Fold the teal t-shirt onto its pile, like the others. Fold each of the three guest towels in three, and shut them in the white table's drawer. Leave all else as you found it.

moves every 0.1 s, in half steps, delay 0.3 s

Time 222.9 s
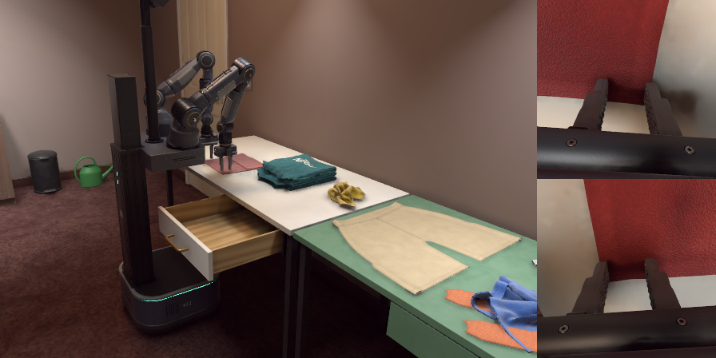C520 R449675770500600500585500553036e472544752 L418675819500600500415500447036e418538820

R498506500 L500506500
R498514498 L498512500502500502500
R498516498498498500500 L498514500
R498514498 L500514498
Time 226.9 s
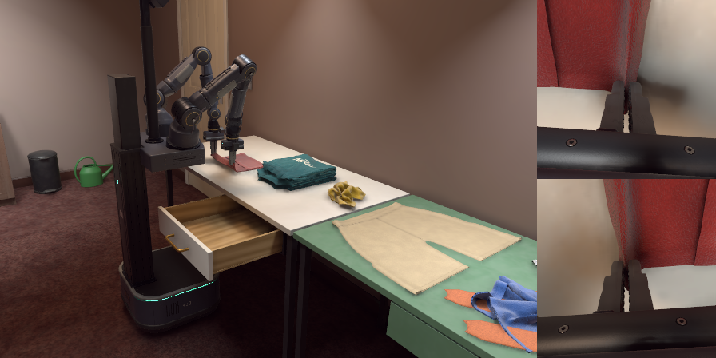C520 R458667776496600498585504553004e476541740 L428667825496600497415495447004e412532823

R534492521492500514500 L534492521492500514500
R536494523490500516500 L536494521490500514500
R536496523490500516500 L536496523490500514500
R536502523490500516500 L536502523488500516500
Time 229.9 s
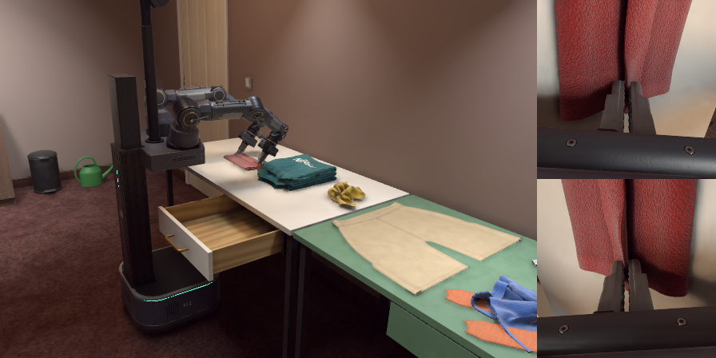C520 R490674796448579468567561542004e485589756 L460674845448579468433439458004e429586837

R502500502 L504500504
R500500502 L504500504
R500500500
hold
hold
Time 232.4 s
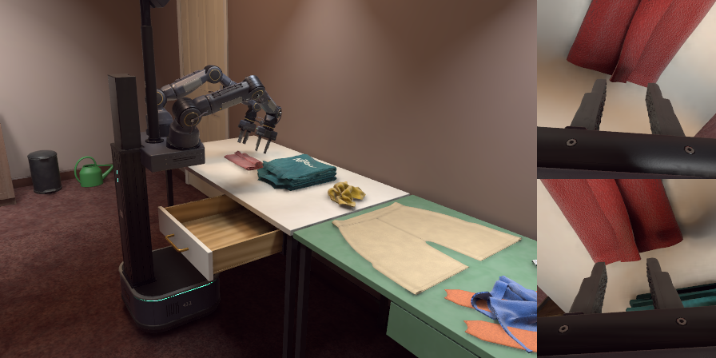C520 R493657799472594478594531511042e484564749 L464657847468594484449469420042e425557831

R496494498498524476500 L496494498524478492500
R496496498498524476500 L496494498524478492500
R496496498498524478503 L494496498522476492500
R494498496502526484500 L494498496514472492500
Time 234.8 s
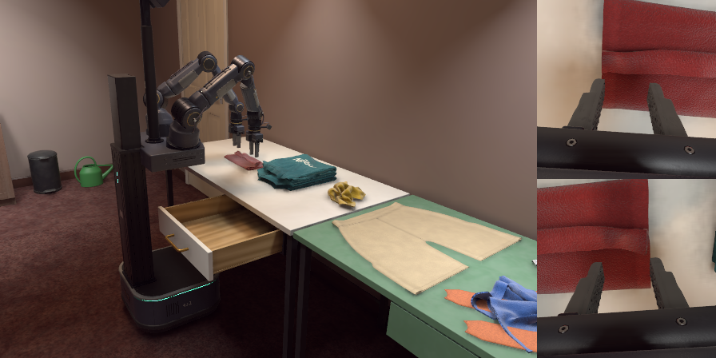C520 R485662795499600500551500414045e471541749 L458662841500600500552500414042e421539814

R488508496 L492508490
R480516492 L488518482
R480520492500498498500 L488522480e512512488
R482524494 L488524482e512514488
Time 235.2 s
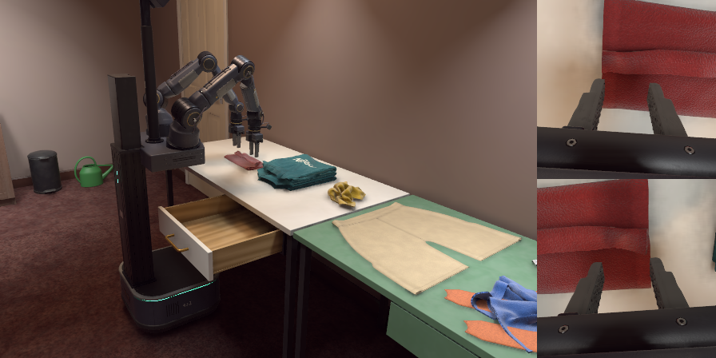C520 R485662795499600500552500414045e471541749 L458662841500600500552500414042e421539814

R484524494 L492524488e512516496
R490524496 L494524490e512516502
R494526500 L496524494e512520506
R498528500 L498528498e512524508
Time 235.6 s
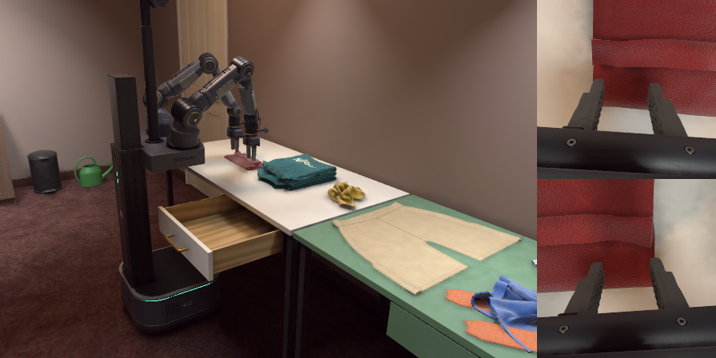C520 R481667794500600500552500415045e471542752 L455667837500600500552500414042e423541812

R502526502 L504528502e514526508
R506526504 L508526504e514526508
R514516510 L512516510e510522508
R520506514 L518506514e508518506
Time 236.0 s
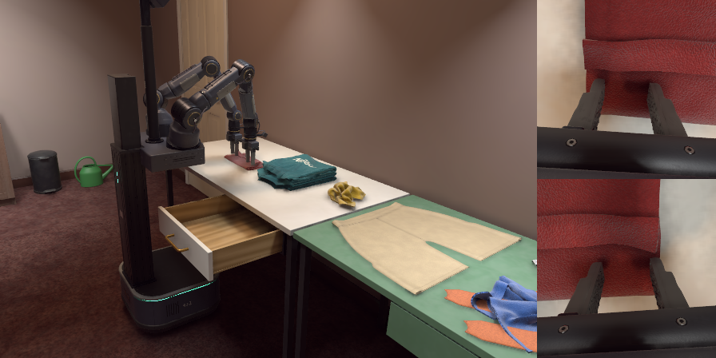C520 R480674794500600500552500415045e472547756 L455674837500600500552500414042e426547813

R524500514500500500497 L524500516502500500503e508516506
R526500516 L526502518e508518506
R526500518 L528500517e508520506
R526500518500500498509 L528500517500500500500e508520506
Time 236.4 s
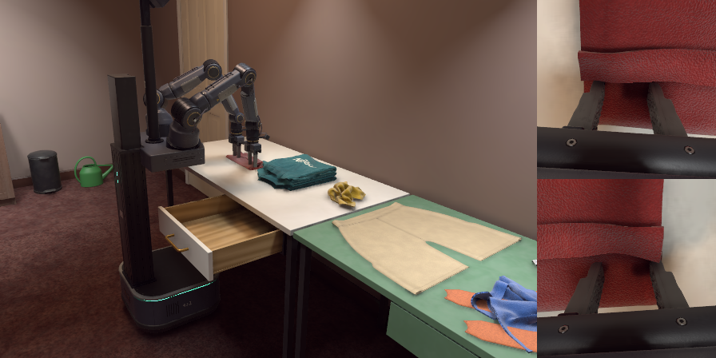C520 R484676796500600500552500415045e473550756 L459676839500600500552500414042e427550814

R526500516 L526500518e508520506
R524498516 L524500518500500500497
R524494516 L522496516500500500490
R520490514 L520492516500500500490
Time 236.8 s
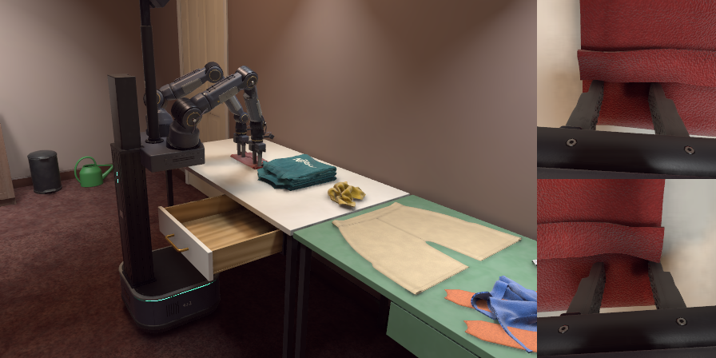C520 R491676800500600500552499415044e476554756 L466676843499600500552500414045e429554815

R512484510 L514482512500500498497
R506476506 L506474506500500498509
R496470502 L496470500
R488470496 L488472496
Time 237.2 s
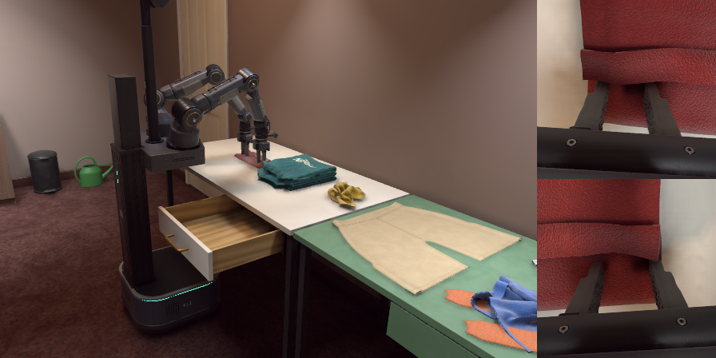C520 R495674803500600500552499415044e477556756 L471675846500600500552500414040e430556816

R480474492 L482472494
R478474492 L478474492
R476476492 L478476490
R478478490 L478478490
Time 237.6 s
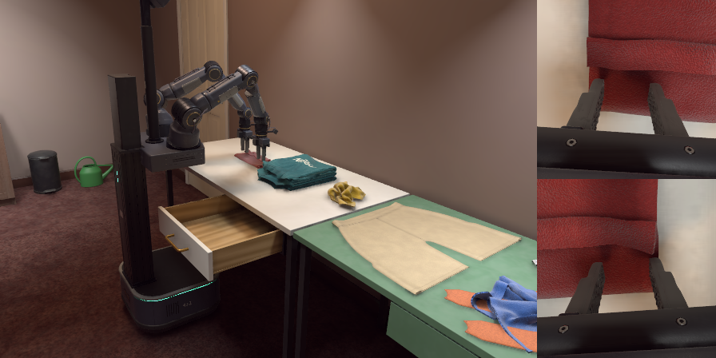C520 R494669803501600500552499415044e476552755 L469669846500600500552500414044e428552816

R478482488 L478480490
R478484488 L476484488
R476486488 L476486486
R478488486 L478488486
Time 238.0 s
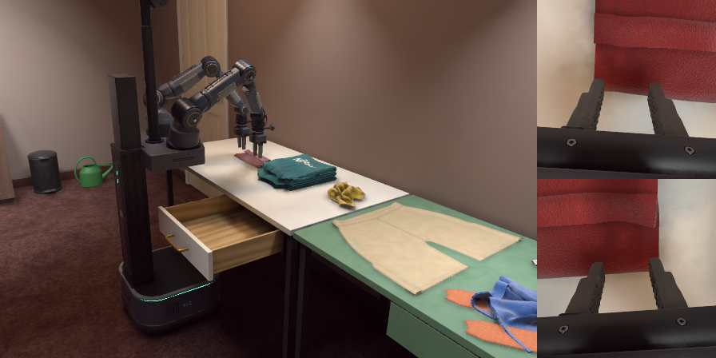C520 R489664801501600500552499415044e472545753 L464664844500600500551500414044e424544814

R486492490 L486492492
L494498498
R498500500
hold
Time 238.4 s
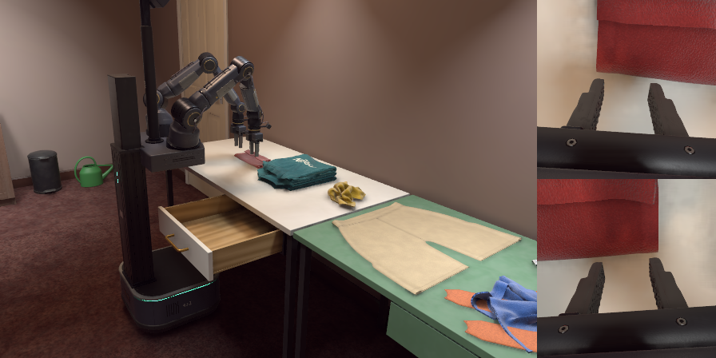C520 R485662799501600500552499415044e470542752 L460662842500600500551500414044e422541813

hold
hold
R500498502500492500497 L502498500500508500500
R504498504500484500496 L504498502500516500496
R506500504500480500500 L506500502500520500500
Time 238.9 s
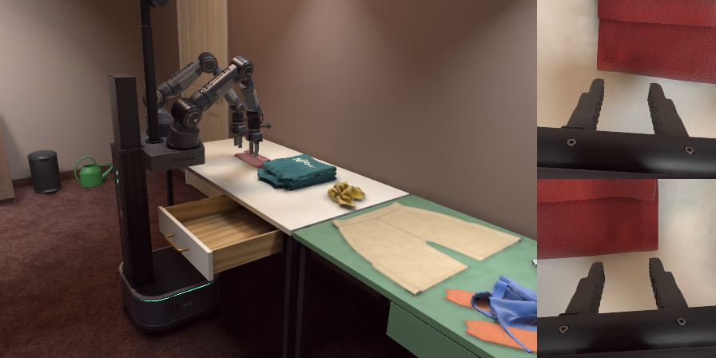C520 R485662799501600500552499415044e470542752 L460662842500600500551500414044e422541813

R506500504500476500500 L506500502500522500494
R506500504500474500497 L506500502500524500500
R506502504500476500494 L506502504502526500497
R506502506500474500500 L508502504500528500500
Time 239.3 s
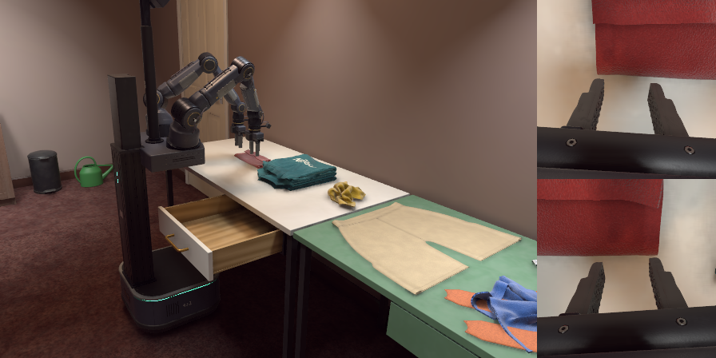C520 R486662799501600500560499420040e471543751 L461662842500600500543500410044e422541814

R506502506500472500497 L508502502500528500497
R506504506500470500500 L508502502500528500500
R506504506500470500497 L506504502500528500497e506510506
R506504504500470500500 L506504504500530500500
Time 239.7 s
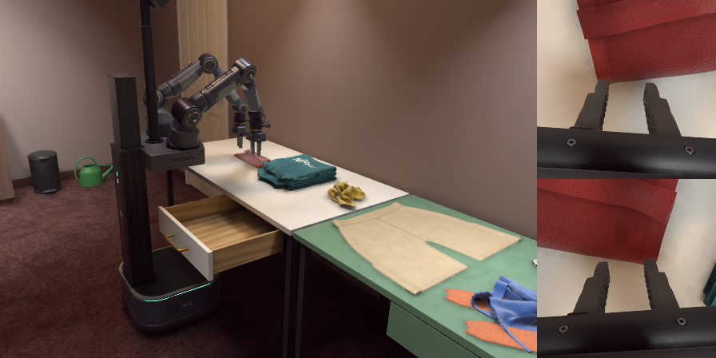C520 R488662801500600500577500436031e474546750 L463663843500600500522500402032e422542817

R506504504500470500497 L508504502500530498497
R504506506502468500500 L506506502500530500500
R506506506500468500497 L506506504500532500496
R506506504500470500500e516522494 L508506502500532500500
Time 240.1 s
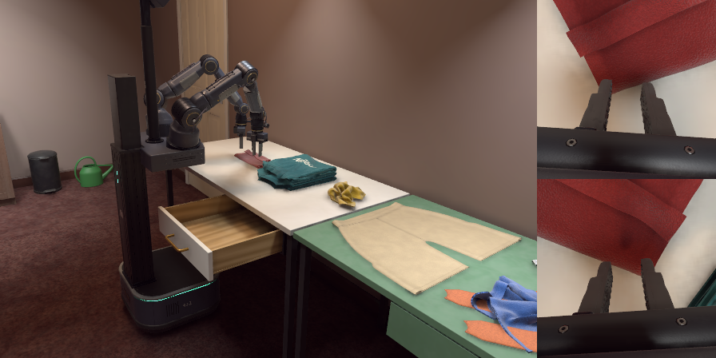C520 R489663802500600500588500453028e476548750 L465663844499600500502500400029e422544819

R504506504500468500497 L506506502500532500497
R504506504500468500500 L506506502500530500500
R504506504500468500500 L506506502500532498500
R504506504502468498500 L504506500502532498500
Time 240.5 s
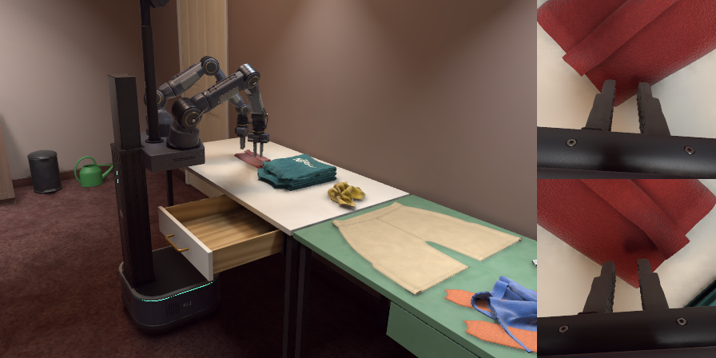C520 R491665803500600500597500475022e479551748 L467665844499600500478500402022e423545822

R504506504502470496497 L504506500504530498497
R502508504502470496500 L504508502504530498500
R502510504502470496500 L506510502504530498500
R502510504502472496500 L506510502504528496500
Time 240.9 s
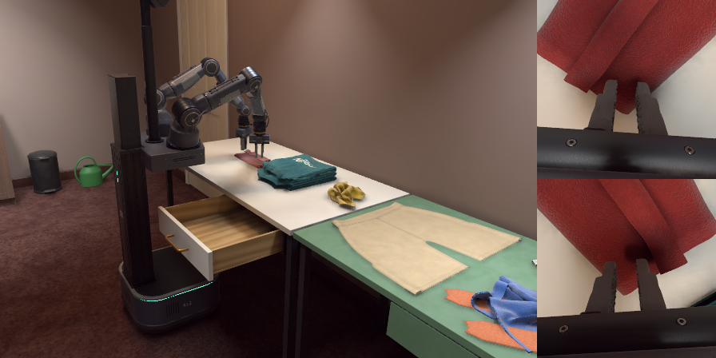C520 R492667804501600501600499503016e481555748 L469667845500600501453501412016e423547825

R504508504502474494500 L504510500502528496500
R502508502500476494500 L502510500502526498500
R500510502500476496497 L504510502504526498497
R500510502502476498500 L504508500504524498500
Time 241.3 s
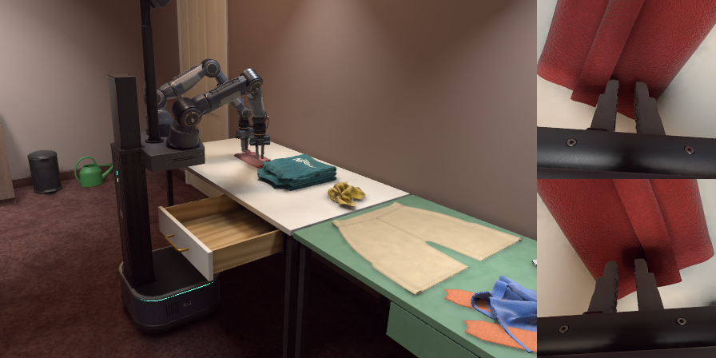C520 R493669805503600502597497522016e481556748 L470669845503600503436504423016e423548826

R502510502502478496496 L502508498502522498500
R502510502502480496500 L502508500502522498500
R500508502500482496500 L500508502502520498500
R500504500500490498500 L500504500502512498500
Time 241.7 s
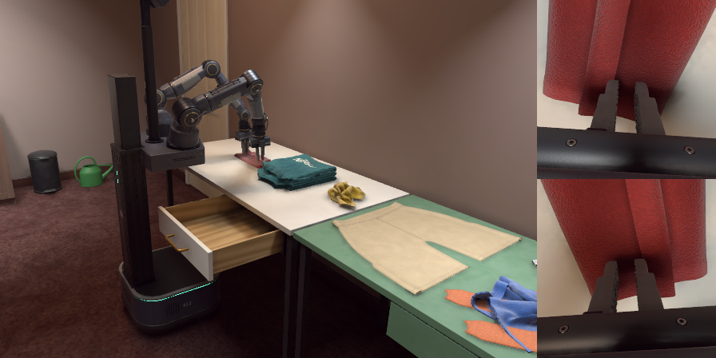C520 R494672806506600504590493542016e482558748 L471672845505600505421507439013e423550828

L500500498
hold
R498498500
hold
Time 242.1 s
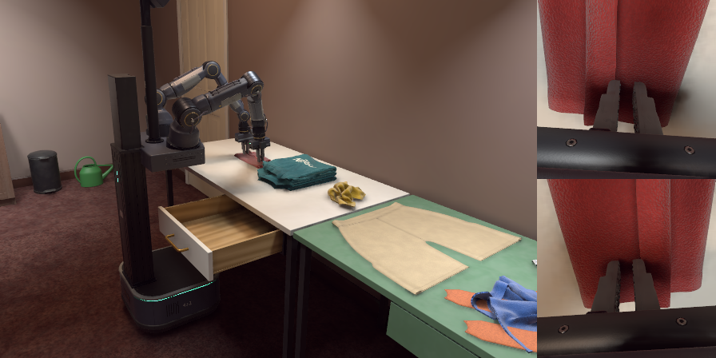C520 R494673806507600504586491551012e482559749 L472673846507600505415508448013e423551829

hold
R498502500500498500500 L498502500
R498508500 L498508500
R498512498 L498514500
R498514498 L498514500498500498500
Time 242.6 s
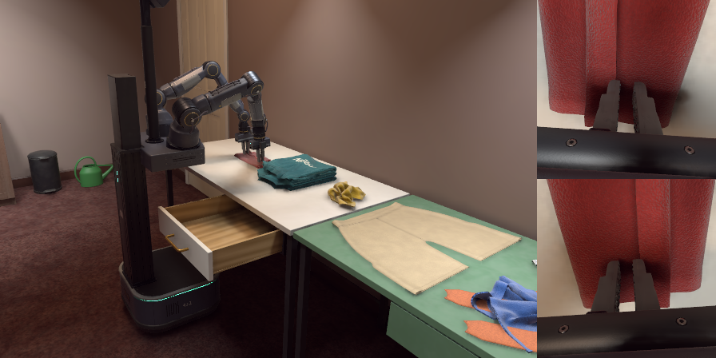C520 R494673806507600505586491551012e482559749 L472673845507600506415509448013e423551829

R498510500 L498512498498500498497
R498506500
L498502500
R498500498
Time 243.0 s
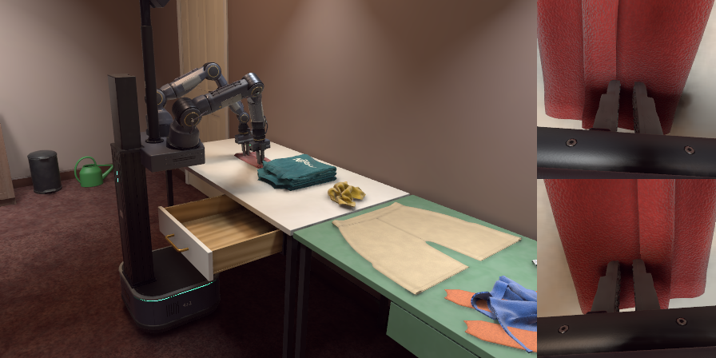C520 R494676807507600505585491552012e483561750 L472676845508600505415509448013e424553830

L498502500
R498502498
hold
L498500500500500500503
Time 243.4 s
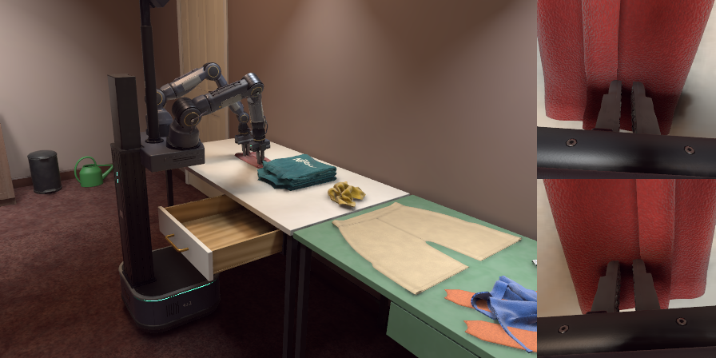C520 R494676807507600505585491552012e483561750 L472676846508600505415509448010e424553830

R500500500500500500510 L500500500500500500513
R504500504 L504500504
R508500506500500500521 L508500506500500500524
R508500506 L508502506
R508500504500500500520 L506500506500500500512
R508500504 L508498506
R508500504500500500511 L508500506500500500511
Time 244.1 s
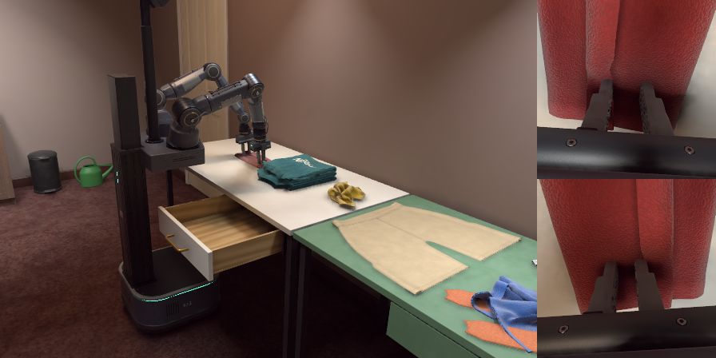C520 R496676808507600505585491552031e483562750 L473676846508600504415509448033e424554831

R508500506 L510500506
R508500506500500500511 L508500506500500500511
R508498506 L508498506
R508500504500500500511 L508500506500500500510
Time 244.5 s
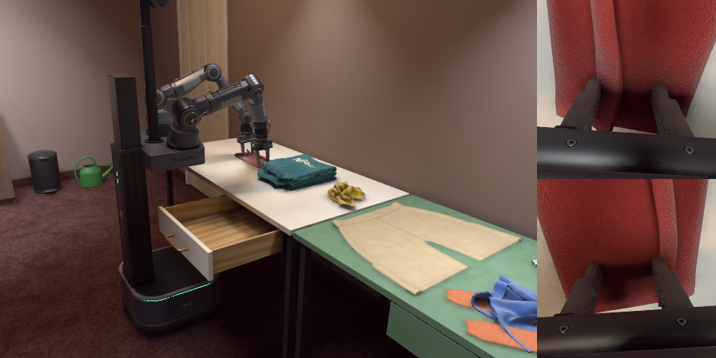C520 R498676809507600505585491552054e483563750 L475676848508600504415509448055e424556831

R508500506 L508500506
R504502502 L506500504
R502500500
L500500500
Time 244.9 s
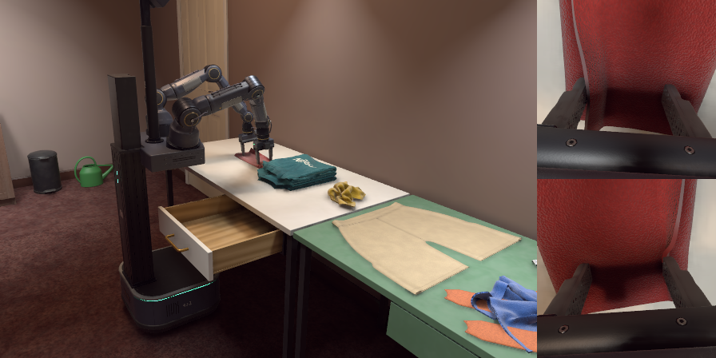C520 R500675810507600505585491552075e484564750 L477675849508600504415509448076e425557832

hold
hold
R500480500 L500480500
R500460502500500500497 L502462502502498500497
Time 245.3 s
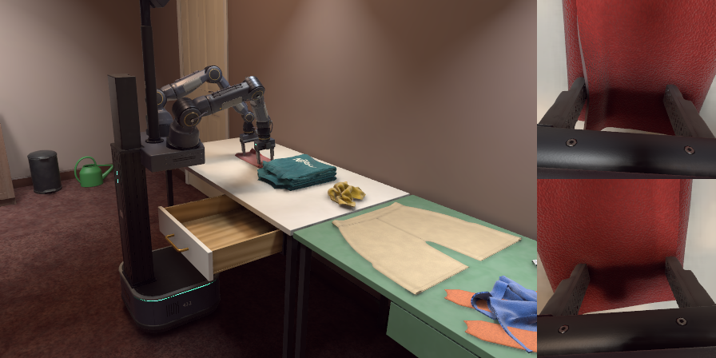C520 R501675811507600505585491552076e484565750 L478676850507600504415508448076e425557832

R498460502500504500500 L500462500502494500496
R498474498500510500500 L498474500500490500500
R500484498500516500500 L498482500498484500500
R500488500502522502500 L500488500498478500497
